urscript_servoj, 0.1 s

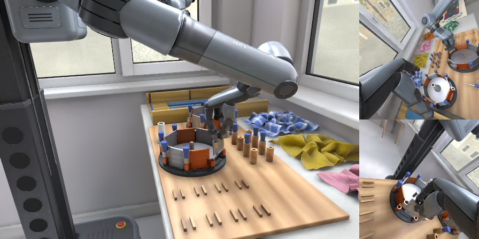R joints 37 60 -53 56 -71 97 41, 462 -352 110, -5 6 -100, -68 73 8, 0, tips 17 40 122, 24 53 124, 6 52 123, -14 43 56. L joints 76 55 -76 105 -106 47 -158, 499 -30 274, 1 -1 -100, -65 76 -1, 96, tips 17 13 122, 29 -106 123, 6 -107 125, -18 -107 121. Torso joints 757. Base. Camera 236 -916 368, 20 92 -34, 97 -23 -4
servoj([0.6425, 1.0499, -0.9286, 0.9711, -1.2446, 1.6870, 0.7145]) # right
rq_move(255) # right
set_thumb([0.017, 0.040, 0.122]) # right
set_index([0.024, 0.053, 0.124]) # right
set_middle([0.006, 0.052, 0.123]) # right
set_ring([-0.014, 0.043, 0.056]) # right
servoj([1.3259, 0.9532, -1.3277, 1.8332, -1.8464, 0.8125, -2.7579]) # left
rq_move(0) # left
set_thumb([0.017, 0.013, 0.122]) # left
set_index([0.029, -0.106, 0.123]) # left
set_middle([0.006, -0.107, 0.125]) # left
set_ring([-0.018, -0.107, 0.121]) # left
set_torso([0.757])
set_base([0.000, 0.000, 0.0000])

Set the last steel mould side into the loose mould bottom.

servoj([0.6491, 1.0345, -0.9370, 0.9503, -1.2444, 1.7042, 0.7062]) # right
set_thumb([0.022, 0.072, 0.105]) # right
set_index([0.022, 0.032, 0.113]) # right
set_middle([0.006, 0.037, 0.114]) # right
set_ring([-0.013, 0.043, 0.056]) # right
set_base([0.000, 0.000, 0.0001])
